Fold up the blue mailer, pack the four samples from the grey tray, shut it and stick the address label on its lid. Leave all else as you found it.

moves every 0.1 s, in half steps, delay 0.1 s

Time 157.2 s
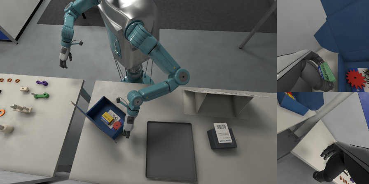C565 R365708412475597504468495406052t515513624i522580625m504580626e372672504 L470714297480598500514503599065t515493624i521414625m504413625e549676352

L410500567502534502500e469498461
L410500567502534502500e461498456
L410500567500534500500
L410498567500534500500
L410498567502534502500
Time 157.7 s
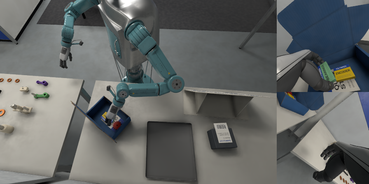C565 R365708412475597504468495406052t515513624i522580625m504580626e372672504 L447715315481598506543503590065t515493624i521414625m504413625e538676341

L410500567502534502500
L415500563502532502500
L444498539502520500500
L480498515502508500500
hold
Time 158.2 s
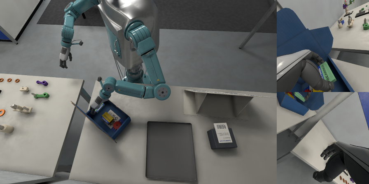C565 R365709412475597504468495406052t515513624i522580625m504580626e372672504 L428715329483598511563502577065t515493624i521414625m504413625e524682337

L500500498500500502500
hold
L500500500
L502506500
L500538498
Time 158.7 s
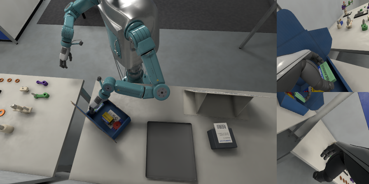C565 R365708412475597504468495406052t515513624i522580625m504580626e372672504 L428715329483598511564503577065t515493624i521414625m504413625e525682337

L499576496
L497594495
L499592496
L500572498
L502548500t501484499i499510500m500506500
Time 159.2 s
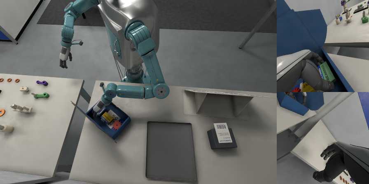C565 R365709412475597504468495406052t515513624i522580625m504580626e372672504 L428734328483598512564502577065t515493624i521414625m504413625e525689344

L500522500t500495500i500503500m500502500
L500506500t500501500i500499500m500499500
Lt500501500m500498500
Lt500501500i500498500m500497500
Lt500502500i500497500m500497500
Lt500505500i500494500m500493500
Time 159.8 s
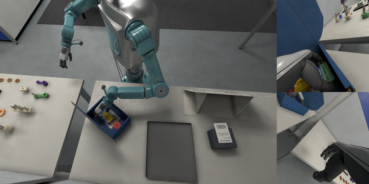C565 R365708412475597504468495406052t515513624i522580625m504580626e372672504 L428738328482598511564503577069t515495624i521412625m504412625e526689346

Lt500506500i500496500m500493501
Lm500493501
Lt499504500m499495501
Lt500501500m499495500
Lt500499500m499495500
L500498498t500498500
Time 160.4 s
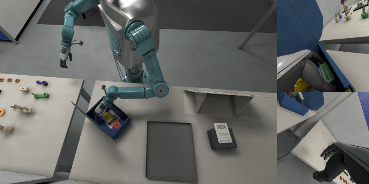C565 R365708412475597504468495406052t515513624i522580625m504580626e372672504 L428738328482598511564503577080t515502624i521407625m504406625e526690346

L500466500m500499500
L500428500m500502500e500472470
L502408502
L502410502m500503500
L502428502
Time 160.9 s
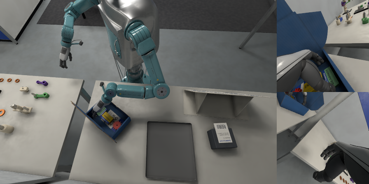C565 R365708412475597504468495406052t515513624i522580625m504580626e372672504 L428724329482598511564503577079t515500624i521407625m504405625e526684339

L502450502m500501500
L502474502
hold
hold
hold
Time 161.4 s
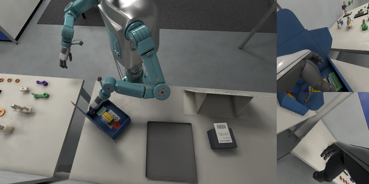C565 R365708412475597504468495406052t515513624i522580625m504580626e372672504 L428715329482598511564503577078t515500624i521407625m504407625e525682337

L512500489498514498500t500494500i500505500m500506500
L523498481495528495500t500489500i500511500m500511500
L530498476495534495500t500488500i500512500m500512500
L528498475495534495500t500488500i500512500m500512500
L528498475495534495500t500489500i500512500m500512500
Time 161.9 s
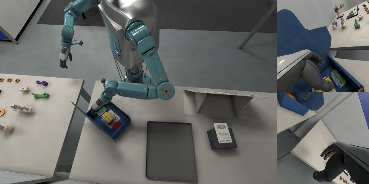C565 R365708411475597504468495405052t515513624i522580625m504580626e372672504 L432715326487599511575503566060t515491624i521416625m504416625e531673334

L527496477494532497500t500490500i500511500m500511500
L527496477494532497500t500492500i500505500m500505500
L527498477493534495500t500498500i500503500m500503500
L526498475493534495500t500497500
L526498475495532495500t500497499i500504499m500502499
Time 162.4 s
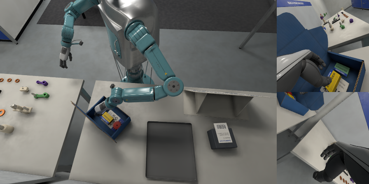C565 R365708412475597504468495406052t515513624i522580625m504580626e372672504 L441714319494600508593502537035t515479624i521429625m504429625e538653328

L526500473494534497500t500499500i500501500m500501500
L526500471494536499500t500496500i500503500m500502500
L526502471494538499500t500491498i500506499m500503499
L526502471494538499500t499500500i500499500m500499500
L526502471494538501500t500503500m500499500
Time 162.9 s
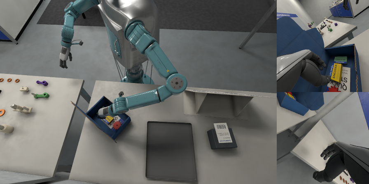C565 R365708412475597504468495406052t515513624i522580625m504580626e372672504 L447714312498600504600502505023t515472623i521435625m504432624e540651329

L526502473494538501500t500505501m500498501e496498497
L526502473494538499500
L526502471494538499500
L526502471494538499500
L526502471494538501500
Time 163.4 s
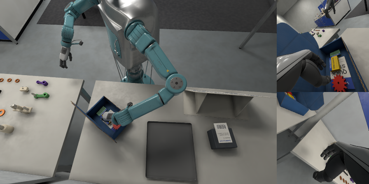C565 R365708412475597504468495406052t515513624i522580625m504580626e372671504 L454714304498600500596502471031t515476624i521431625m504430625e538650328

L526502471494538501500
L526504473494538499500e478476483
L526502471494538499500e476474483
L524502473494534499500e478490487
L515500482496522499500e487502494
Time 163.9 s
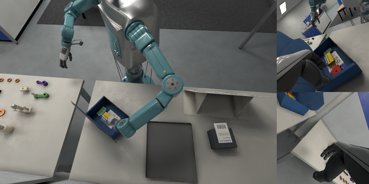C565 R365708412475597504468495406052t515513624i522580625m504580626e372671504 L461715297496600496581501441031t515476624i521431625m504430625e532647324

Le494500497
hold
hold
L504530503t500498500i500502500m500502500
L505558505t500494499i500503499m500502499
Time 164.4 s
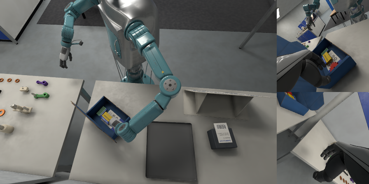C565 R365708412475597504468495405052t515513624i522580625m504580626e372672504 L462715295496600495576500436031t515476624i521431625m504430625e531647324

L503570505t500498500i500502500m500502500
L500560500t500496500i500504500m500505500
L500536500
L500512500t500497500i500502500m500501500
Lt501484495i500509497m500504498
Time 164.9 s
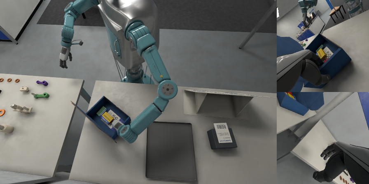C565 R365708412475597504468495406052t515513624i522580625m504580626e372672504 L463729296496600495576500436021t515471624i521435625m504435625e530658326

Lt500497500i500504500m500504500
Lt500499501
Lt499508502i500495502m500503501
Lm500504501
Lm500505500
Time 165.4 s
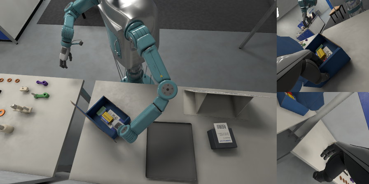C565 R365708412475597504468495406052t515513624i522580625m504580626e372672504 L463729296496600495576500436015t515469624i521438625m504440625e530658326

Lm500505500
Lt501489498i500507498m500503498
Lt503477493i499515495m500506496
Lt504468487i499521492m501510494
hold
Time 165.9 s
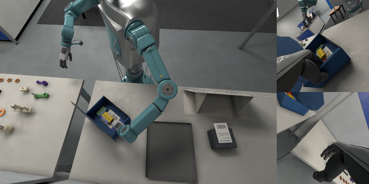C565 R365708412475597504468495406052t515513624i522580625m504580626e372672504 L463729296496600495576499436005t516463623i521443624m504443625e530658326

L500500502i499515494m501511495
L504500515500494502500
R500500502t500504500i499497500m500497500 L510500528500486500500
R496500514495506493500t500510500i499492500m500491500 L513500536500482500500e536452505
R492500527490512486500t500512500i500488500m500488500 L511500540500482500500e535466511
R489500535486516484500t501509499i500495499m500497499 L510500548500480500500e545486524
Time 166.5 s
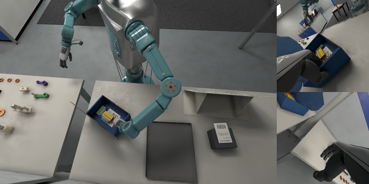C565 R365708412477597503466495406046t515516624i521578625m504577626e373672506 L465729300496600494581500442004t515462623i520443624m505443625e535652326

R491500539484520482500t500500501i500498500m500498500 L513500556500474500500
R490502541485520480500t500502500i500497500m500497500 L516500561500472500500
R488502543485520478500 L517500565500470500500e560538563
R488502545483520479500t501511498i500494499m500496499 L515500567500470500500e557546570
R488502545483520479500t500501500i500499500m500499500 L513500566502470500500e547550573
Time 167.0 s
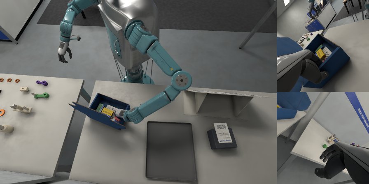C565 R362709423496599491448490415028t515525624i521568625m504568625e377670523 L469729317498600493594499465004t515462623i519443624m505443625e551657341

R488502543483520477500t500506499i500496499m500497499 L510500564502472500500e540548574
R488500543485520478500t499497501i500501501m500501500 L506500559500474500500e532548575
R488502543485522480500m500501500 L505500553500476500500e525540568
R488502543483522479500 L504500547500478500500e517528555
R490504543483520479500i500501500 L503500535500484500500
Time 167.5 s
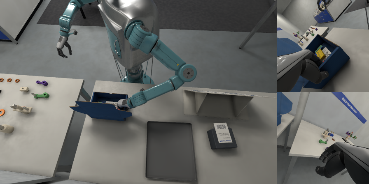C565 R360709433510597477432489427024t515528624i521567625m504568625e382666535 L470729331499600493599500486004t516462623i519443624m505443625e558666356

R488504545485520480500t500499500
R488504543485520480500 L499500504t501486495i501509497m500506498
R490504543483520479500 Lt500499500i500501500m500501500
R491502535486516482500 L500484500t500501500i500499500m500499500
R495500520 L500450500t500501500i499498500m500498500e501506510
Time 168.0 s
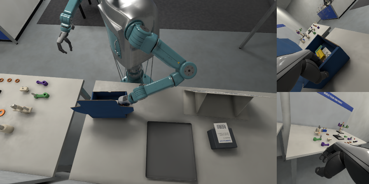C565 R357710445522588458417494444027t515526624i521568625m504568625e389656548 L471729335500600493600500493006t516463623i520442624m504443626e560668361

R497500506498502498500 L500424500t500501499i499498499m500498499e501506510
L500424500t500502499i500498499m500497499e500500502
L500444500t500508500i500491501m500491500e498502498
L500474500t499511501i501490501m500490500e496504499
L500494500e498502500
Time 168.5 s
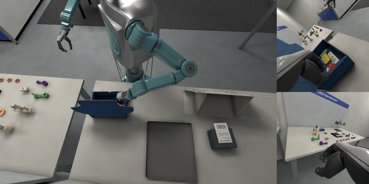C565 R357710446524586456416495446027t515526624i521568625m504568625e389656549 L471713335500600493600500493018t516469623i519436624m504436625e560669363

Lt500505501m500496500e498502500
Li501499501
Lt500501501
B500500502
B501498508
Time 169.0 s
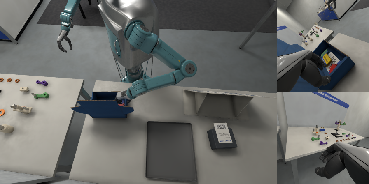C565 R357710446524587456416495446027t515526624i521568625m504568625e389656548 L471713335500600493600500493031t515476624i521430626m504430625e560669363

B501496517
R500500500 B502494527
B503492536
B504490544
B505488552
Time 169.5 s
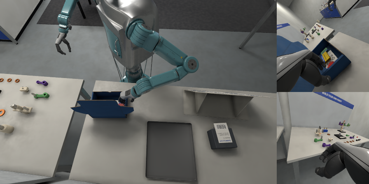C565 R355709436528587458422495438027t515526624i521568625m504568625e375656540 L479713337500600493600500502031t515476625i521430626m504430625e566669375

B505486560
B506485566
B506485571
B507484575
B507483578
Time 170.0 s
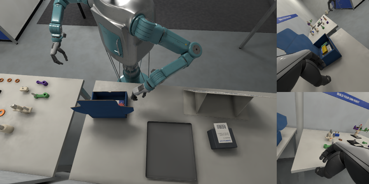C565 R355709415536587465437495423027t515526624i521568625m504568625e354656522 L497713344502600493597500524031t515476625i521430626m504430625e574669397

B507482580
B507482580
B508482580
B508483579
B507483576
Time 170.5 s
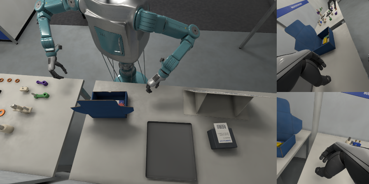C565 R363709382546587479466495406027t515526624i521568625m504568625e326656479 L521713361504600494584500554031t515476625i521430626m504430625e575669440

B506484571
B506485566
B505487561
B505488554
B504490546
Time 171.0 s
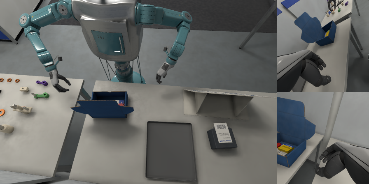C565 R376710361549587490488495401027t515526624i521568625m504568625e317656451 L534713378505600495569500572031t515476625i521430626m504430625e570669464

B503491538
B502493529
B502496519
B501498510
hold
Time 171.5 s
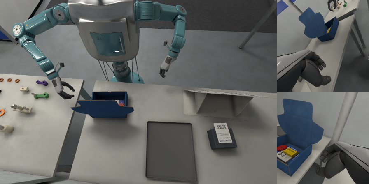C565 R385709351550587497502495400027t515526624i521568625m504568625e315656432 L539713388506600496559500581031t515476625i521430626m504430625e563669478

hold
hold
hold
hold
R500494500 L500494500
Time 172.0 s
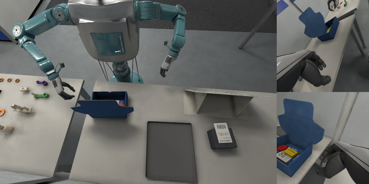C565 R385709350550587497502495400027t515526624i521568625m504568625e315656432 L539713389506600496559500581031t515476625i521430626m504430625e563669479

R500478500e503492506 L500478500e498488500
R500460500e507482511 L500462500e498474502
R500452502e509474511 L500452502e500462500
R500452502e507474509 L500454502e502462500
R500460500e507478509 L500460498e502464498
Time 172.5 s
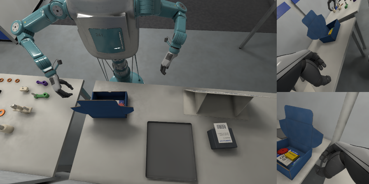C565 R385701351550586497502495400027t515526624i521568625m504568625e316652433 L539704389506600496559500581031t515476625i521430626m504430625e563665479

R500474498e509490507 L500474498e500474500
R500492498e507502505
Re501506504
hold
hold
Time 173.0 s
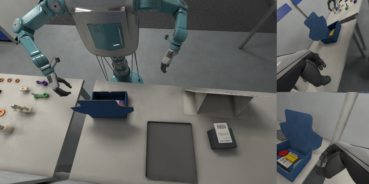C565 R385697350550586497502495400027t515526624i521568625m504568625e318650435 L539700389506600496559500581031t515476625i521430626m504430625e563659479

hold
L494506473498496502500t500504500i500496500m500496501
L485514444497492506500t500506500i500495500m500494501
L478518426497492508500t500505500i500495500m500495500
R500500500 L472518424497492508500
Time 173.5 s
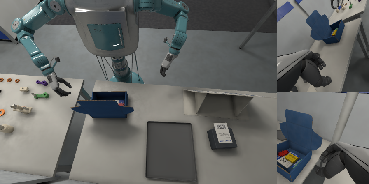C565 R385696350550587497502495400027t515526624i521568625m504568625e317650435 L537702381503600495556502583039t515480625i521427626m504426626e565661473

L462516424497490506500
L454512425495490505500e496532423
L443510426495490507500e484542423
L435508427495492507500e472550422
L425504429495492507500e458554422
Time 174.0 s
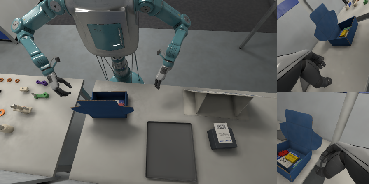C565 R385697350550587497502495400027t515526624i521568625m504568625e317650435 L524706359498600492548508588042t515481625i521425626m504425625e565671449

R501500494 L418498432495490507500e446554422
R500502468501504494500 L411492440495490507500e436552425
R500504439500508488500 L405490445495492507500
R500504425500508486500 L402486452497492508500
R502506428500508484500 L400480462497492508500
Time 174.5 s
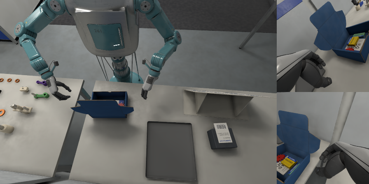C565 R386697340556583495498496400027t515526624i521568625m504568625e322656429 L500704343493599489540513591042t515481625i521425626m504425625e548683429

R503502446497510477500 L401474472495490505500
R503498464496512471500 L402472481495490505500
R501498476494512469500 L404468491495492507500
R503498478494512469500 L407466498497492508500
R503498478494512469500 L415464503497490508500
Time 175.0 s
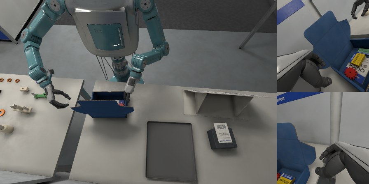C565 R387697330572569488489495401027t515526624i521568625m504568625e325661426 L477697339488598485532518593042t515481625i521425626m504425625e532689419

R505498476494512467500 L422462508495490507500
R505500476494512467500 L429462515495492505500e455498476
R505500476494512467500 L435462519497492506500e477488465
R505498476494512467500 L445462521497492508500e491482460
R505500478496510471500 L451460518497490508500e494476455
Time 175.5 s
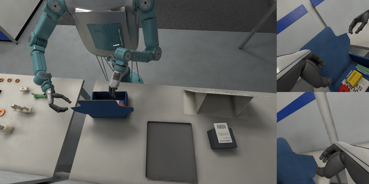C565 R389695323588541476476496403027t515526624i521568625m504568625e332671427 L456687342484597481522523595042t515481625i521425626m504425625e518688409

R502500486496506481500 L462446497497490508500e494462439
L471428474497488510500e490450426
L475420460496488512500e493436418
L475418458496488512500e497426419
L480418457497486510500e498416423
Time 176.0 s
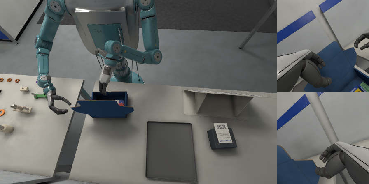C565 R389695321590533473473497404027t515526624i521568625m504568625e336674427 L448671337479595476510527596042t515481625i521425626m504425625e516678394

L481422461497488510500e497418433
L487450476497492508500e499446460
L495482491
hold
hold
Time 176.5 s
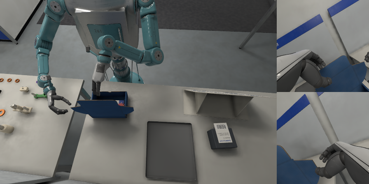C565 R389695321590533473473496404027t515526624i521568625m504568625e336674427 L445658330475593472501529596042t515481625i521425626m504425625e516662381

L494502473t500495500i500504500m500502500
L489502446498500500500i500505500m500505500
L487502434
L488506438498500500500t500495499i500504499m500501500
L491522462496500501500t501482496i500512497m500504499
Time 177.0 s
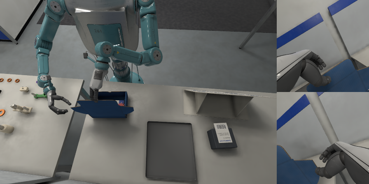C565 R389695321590533473473496404027t515526624i521568625m504568625e336674427 L443658318476593471502530595032t515476624i521430625m504429625e513660379

L498544488494500501500t500496500i500505500m500504500
L500558502494500499500t500499501
L499554504494500499500t499502502i500500502m500504501
L500534502i500502500m500504500e513514512
Lt500498500m500505500
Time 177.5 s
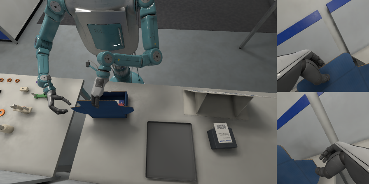C565 R389694321590533473473496404027t515526624i521568625m504568625e336674427 L442670317476591467502534594019t515469625i521436626m504435625e515666383

Lt501485496i500511497m500505499
Lt500497500i500503500m500502500
Lt500497500i500503500m500504500
Lt500506501i500501501m500504500
Li500503500m500504500
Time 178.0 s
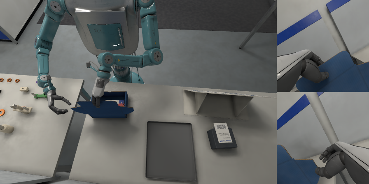C565 R389695321590533473473496404027t515526624i521568625m504568625e336674427 L442670317476591467502534594008t515464624i521442625m504441625e516666383

Li500504500m500504500
Li500504500m500504500
Li500504500m500504500
Li500504500m500505500
Lt500499500i500501500m500499500
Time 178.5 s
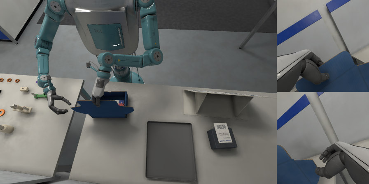C565 R389695321590533473473496404027t515526624i521568625m504568625e336674427 L442670317476591467502534594006t515467624i521447625m504446625e516666383

Lt501484495i499509496m500504498
Lt503469487i498519490m500509495
Lt505461480i498525486m501513493
L500500500498500502500t505465481i498525485
L501500508488500500500t505465481i497526485m500511494
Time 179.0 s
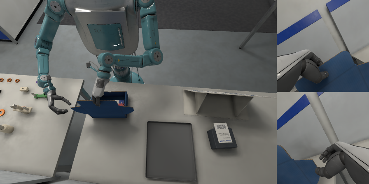C565 R389695321590533473473496404027t515526624i521568625m504568625e336674427 L442670317475591467501535594000t516461623i521449625m508450624e516666383

L502502518478500501500
L501502524472500500500
L501504524470500500500
L501506524470500500500
L499508524467500502500
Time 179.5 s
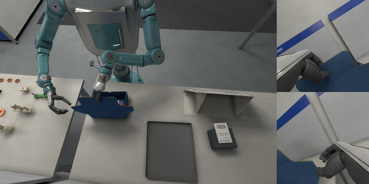C565 R389694321590533473473496404027t515526624i521568625m504568625e336674427 L442670322475581446501556583000t516461623i521449625m508450624e520673390

L501510522466500501500
L501510522466500501500e518524531
L499512522468500500500
L499514520470500500500m498512493
L500516518470500500500
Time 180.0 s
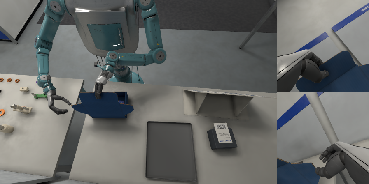C565 R390694321590533473473496404027t515526624i521568625m504568625e336674427 L442672327475562426501577564000t516461623i521449625m506450624e524679398

L502516516470500500500
L502522516472500500500m503510494
L502528516472498500500
L502532514474498500500e502512518
L500538512480500499500t504467482i497527484m499513493
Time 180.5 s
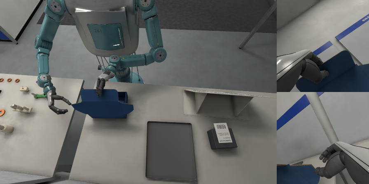C565 R390694321590533473473496404027t515526624i521568625m504568625e336674427 L442674332474542413500590544000t517460623i521449625m507449624e525683404

R500502498 L499542506486500498500
L500544502490500499500
L500540498492498499500
L501538496494498499500t503475488i498521489m500510494
L500532500496500499500t501490496i499507497m500504498
